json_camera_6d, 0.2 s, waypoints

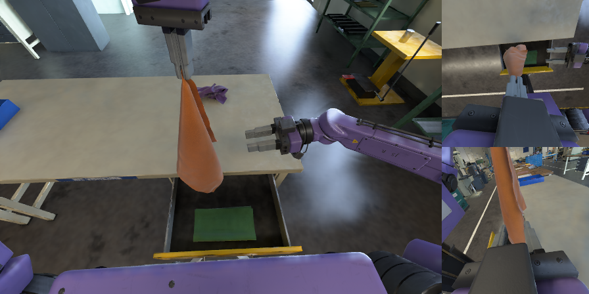R 84 -18 477, -97 17 17, -4 -81 59, 36. L -65 -140 304, 0 58 81, 97 18 -13, 2. Base. Head -3 54. Camera 1475, 0 -58 -81
{"right": {"position": [0.084, -0.018, 0.477], "rotation": [-0.238, -0.561, -0.793, -0.038, -0.810, 0.585], "gripper": 0.036}, "left": {"position": [-0.065, -0.140, 0.304], "rotation": [0.223, -0.793, 0.567, 0.975, 0.183, -0.128], "gripper": 0.002}, "base": [0.000, 0.000, 0.000], "head": [-0.053, 0.949]}

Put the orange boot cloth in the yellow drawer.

{"right": {"position": [0.068, -0.024, 0.481], "rotation": [-0.275, -0.552, -0.787, -0.037, -0.812, 0.583], "gripper": 0.030}, "left": {"position": [-0.065, -0.140, 0.304], "rotation": [0.224, -0.793, 0.567, 0.974, 0.184, -0.129], "gripper": 0.000}, "base": [0.000, 0.000, 0.000], "head": [-0.054, 0.949]}
